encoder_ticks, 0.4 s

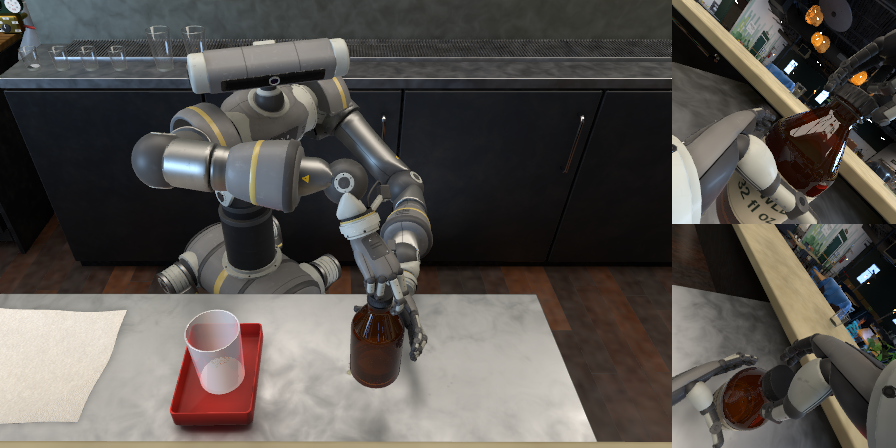R joints -27 141 59 88 87 -64 59, 755 -218 206, 0 0 -100, 98 -19 0, 61, tips 12 3 104, 20 76 105, 5 78 105, -9 34 54, -18 33 48. L joints 85 7 -65 73 -142 13 -76, 754 -212 102, -1 -100 -8, -100 1 -1, 81, tips 14 28 93, 18 -108 91, 3 -107 93, -11 -108 91, -24 -100 76. Torso joints 161. Camera 1132 -704 838, -56 55 -62, 71 71 0
1741,3648,2715,3047,3039,1318,2714,61,12,3,104,20,76,105,5,78,105,-9,34,54,-18,33,48,3015,2127,1304,2882,432,2190,1180,81,14,28,93,18,-108,91,3,-107,93,-11,-108,91,-24,-100,76,161

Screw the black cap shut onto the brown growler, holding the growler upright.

1759,3653,2723,3036,3060,1298,2697,60,12,3,104,20,75,105,5,75,105,-9,34,55,-18,33,49,3023,2177,1294,2921,459,2187,1182,81,13,28,92,18,-106,93,3,-108,94,-11,-107,91,-25,-103,73,161
